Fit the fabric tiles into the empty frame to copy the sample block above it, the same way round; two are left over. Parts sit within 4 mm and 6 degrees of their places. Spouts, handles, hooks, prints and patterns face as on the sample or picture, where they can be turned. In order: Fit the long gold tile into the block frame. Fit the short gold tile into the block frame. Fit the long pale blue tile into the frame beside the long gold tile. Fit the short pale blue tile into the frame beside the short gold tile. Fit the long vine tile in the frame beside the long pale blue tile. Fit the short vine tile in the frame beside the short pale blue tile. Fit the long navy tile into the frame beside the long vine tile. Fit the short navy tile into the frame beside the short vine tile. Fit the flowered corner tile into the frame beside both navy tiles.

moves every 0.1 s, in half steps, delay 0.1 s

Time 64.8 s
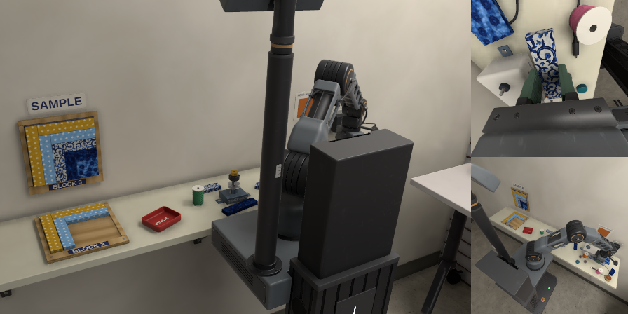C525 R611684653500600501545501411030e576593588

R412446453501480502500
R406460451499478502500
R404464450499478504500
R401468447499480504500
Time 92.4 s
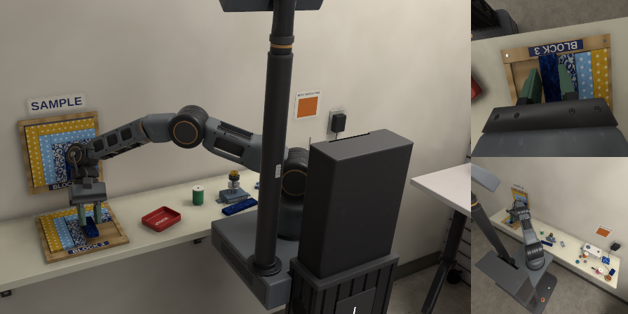C525 R409694539518582445413488452030e477623552

R500516500
R498516501
R496512501
R496510501
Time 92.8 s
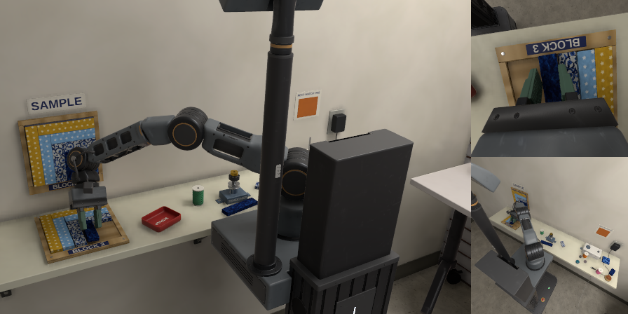C525 R408697539517582446413487452030e477625552

R498508499
hold
R500502500500500500510
R500502500500500500505
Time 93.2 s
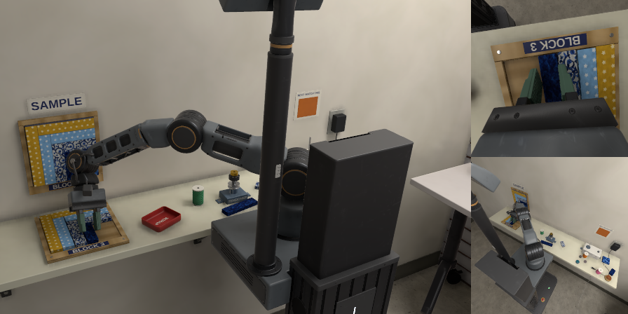C525 R408699539517582446413487452030e476626552

hold
hold
hold
R499500498
R497500497
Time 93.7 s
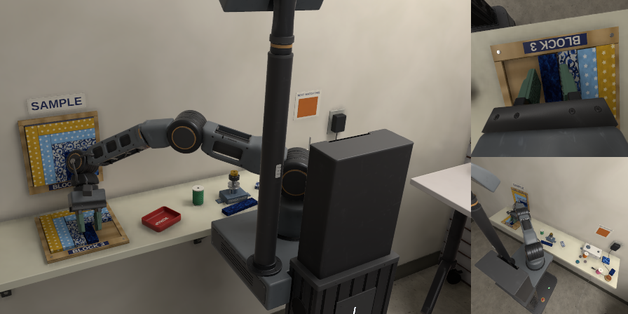C525 R408699539517582446413487452035e476627552

R497500497
hold
hold
hold
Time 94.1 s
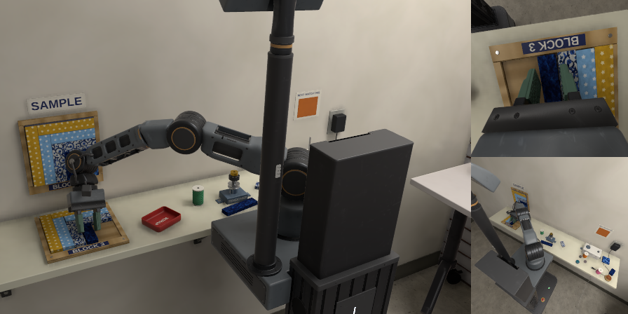C525 R407699539517582446413487452035e476627552

R502488501
R503472503500500500506
R505448504501506502500
R512432508502510501500
R541434525500518494500
